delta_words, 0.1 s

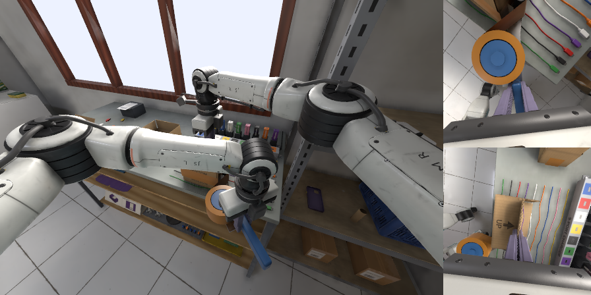R -42 358 430, 0 100 1, 36 0 93, 2. L 60 435 202, 0 100 3, 91 -1 41, 22. Base. Head -7 38. Camera 479, 0 61 79, 100 0 0

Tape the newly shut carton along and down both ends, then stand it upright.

R down 5 near 1 tipaway 0 close 2 L left 16 up 1 away 4 cw 4 tipleft 1 close 22 B500500500
